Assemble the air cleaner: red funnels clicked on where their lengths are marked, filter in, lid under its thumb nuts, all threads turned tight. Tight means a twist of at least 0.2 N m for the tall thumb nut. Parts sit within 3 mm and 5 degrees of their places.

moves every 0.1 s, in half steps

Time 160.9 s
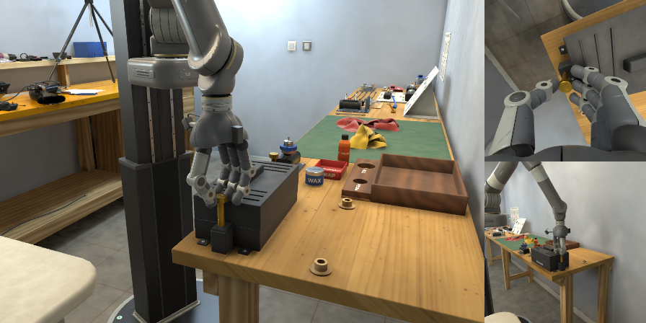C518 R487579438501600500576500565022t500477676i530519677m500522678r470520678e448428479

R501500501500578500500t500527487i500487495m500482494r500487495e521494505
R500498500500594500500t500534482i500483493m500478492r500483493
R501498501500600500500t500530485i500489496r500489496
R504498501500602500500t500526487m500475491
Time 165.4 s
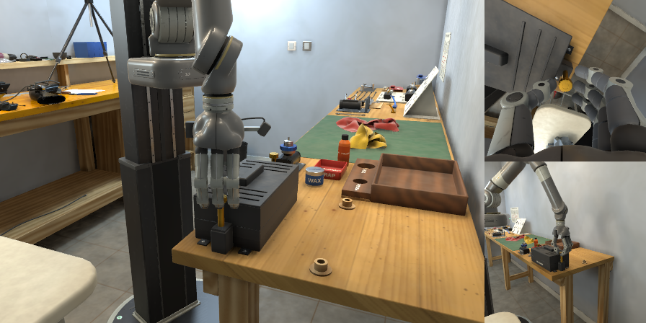C518 R487579438500600500506500400031t500472676i530526678m500526678r470525678e473425487

R499502501500398500500
R499500501500398500500
R500500500500398500500
R500500500500398500500
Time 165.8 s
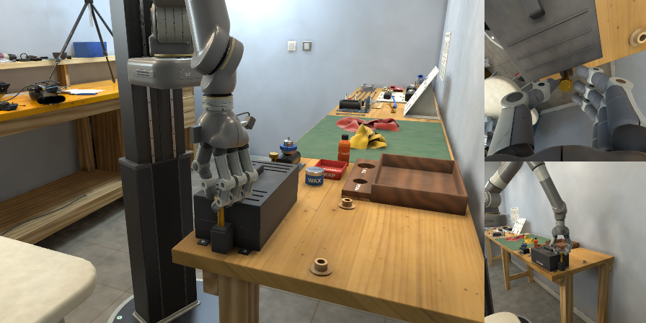C518 R487579438500600500576500435031t500472676i530526678m500526678r470525678e463425483

R500500500501396499500
R500500500501396499500
R500500500500398500500
R500500500500398500500
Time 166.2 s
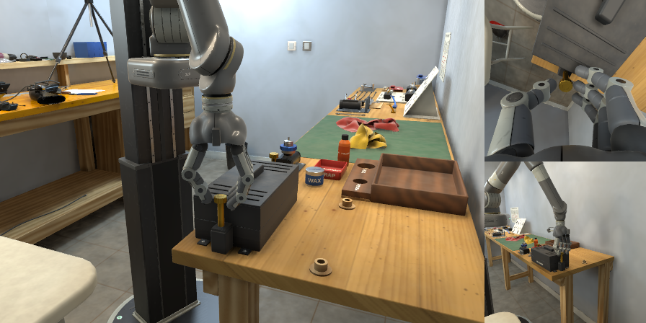C518 R487579438500600500600500509031t500472676i530526678m500526678r470525678e454427481

R500500500500398500500
R500500500499400499500
R499500501500414500500
R500500500500434500500
